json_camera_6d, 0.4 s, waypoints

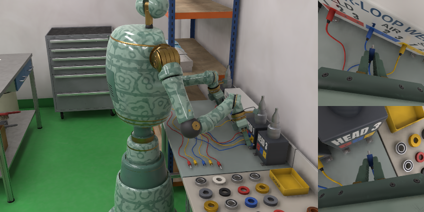R 425 175 1658, 34 94 4, -10 8 -99, 12. L 364 9 2052, 36 81 47, 33 36 -87, 12. Base. Camera 908, 0 -92 -39
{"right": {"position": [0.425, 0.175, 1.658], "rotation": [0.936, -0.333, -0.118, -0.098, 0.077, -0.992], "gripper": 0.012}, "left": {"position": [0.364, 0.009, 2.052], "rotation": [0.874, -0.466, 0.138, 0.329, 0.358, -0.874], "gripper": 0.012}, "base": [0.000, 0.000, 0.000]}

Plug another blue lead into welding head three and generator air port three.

{"right": {"position": [0.444, 0.182, 1.661], "rotation": [0.906, -0.414, 0.092, 0.117, 0.034, -0.993], "gripper": 0.000}, "left": {"position": [0.389, 0.031, 2.018], "rotation": [0.918, -0.395, -0.028, 0.132, 0.371, -0.919], "gripper": 0.000}, "base": [0.000, 0.000, 0.000]}
